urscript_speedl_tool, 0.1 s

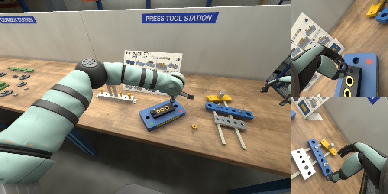R 511 297 305, -1 100 0, -2 0 100, 64, tips 13 1 104, 20 78 105, 6 78 105. L 141 412 413, 0 100 0, -29 0 -96, 21, tips 12 -21 104, 20 -55 105, 5 -56 105. Base. Camera 517, -2 68 73, 100 3 0

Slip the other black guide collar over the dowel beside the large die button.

speedl(in_tool([0.000, 0.000, 0.000, 0.00, 0.00, 0.00]), a=5) # right
rq_move(51) # right
set_thumb([0.000, 0.000, 0.000]) # right
set_index([0.000, 0.000, 0.000]) # right
set_middle([0.000, 0.000, 0.000]) # right
speedl(in_tool([0.006, 0.007, 0.038, 0.10, 0.05, 0.00]), a=5) # left
rq_move(234) # left
set_thumb([0.000, 0.000, 0.000]) # left
set_index([0.000, 0.000, 0.000]) # left
set_middle([0.000, 0.000, 0.000]) # left
set_base([0.000, 0.000, 0.00])
